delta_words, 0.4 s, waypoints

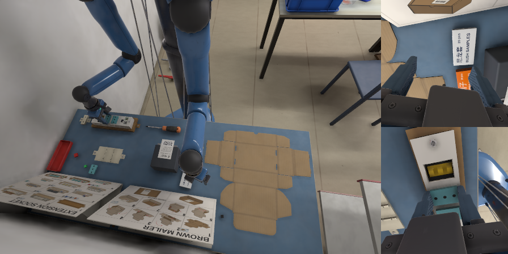R -556 859 503, -1 100 0, 16 0 99, 45. L -60 813 169, 0 100 0, -87 0 50, 94. Base. Camera 921, -9 89 44, 99 10 0

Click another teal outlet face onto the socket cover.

R right 1 open 15 L right 0 B500500500
